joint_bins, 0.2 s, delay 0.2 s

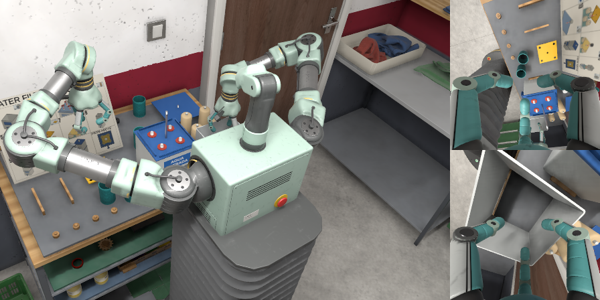R joints 112 45 -122 125 -110 81 -128, 405 -216 979, 0 0 -100, 100 0 0, 69, tips 0 -47 147, 35 20 147, -35 20 147. L joints 108 52 -83 105 -124 135 21, 451 282 1158, 0 0 -100, 97 26 0, 43, tips 0 30 132, 26 -15 132, -26 -15 132. Torso joints 407. Base. Camera -574 601 2065, 56 -47 -68, -56 -82 11

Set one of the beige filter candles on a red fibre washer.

124 114 131 102 137 129 157 77 128 133 128 127 128 128 129 128 128 128 128 128 128 128 128 128 78 128 128 128 128 128 128 128 128 128 128 128 128 128
